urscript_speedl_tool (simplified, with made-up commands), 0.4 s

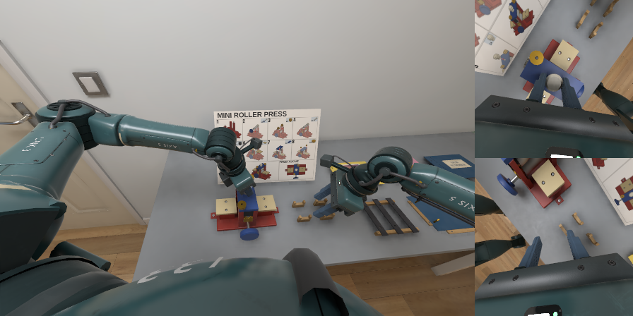R 236 445 265, -33 94 12, 34 0 94, 50. L 27 438 321, 30 94 15, 43 0 -90, 30. Base. Camera 598, 0 70 72, 100 0 0

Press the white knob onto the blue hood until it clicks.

right: speedl(in_tool([0.000, 0.000, 0.000, 0.00, 0.00, 0.00]), a=5)
right: rq_move(139)
left: speedl(in_tool([-0.009, 0.001, 0.022, 0.00, 0.00, 0.00]), a=5)
left: rq_move(252)
set_base([0.000, 0.000, 0.000])
